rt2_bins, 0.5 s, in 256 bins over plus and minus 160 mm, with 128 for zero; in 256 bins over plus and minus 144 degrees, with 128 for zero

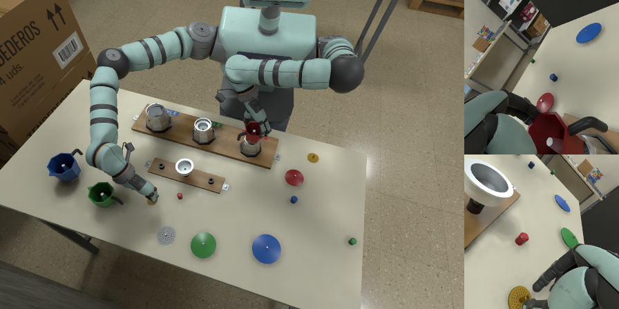R 615 -304 20, 0 0 -100, 39 92 0, 6, tips 13 26 104, 13 52 105, 5 37 63. L 376 -5 117, 0 0 -100, -58 -82 0, 51, tips 13 -8 105, 17 -71 105, 3 -72 105. Base. Camera 946 -39 821, -55 -3 -83, -12 99 4

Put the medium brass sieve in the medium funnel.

0 129 128 120 128 128 128 255 128 132 128 129 124 128 128 128 128 126 126 120 128 128 128 141 128 128 128 128 128 128 128 128 128 128 128 128
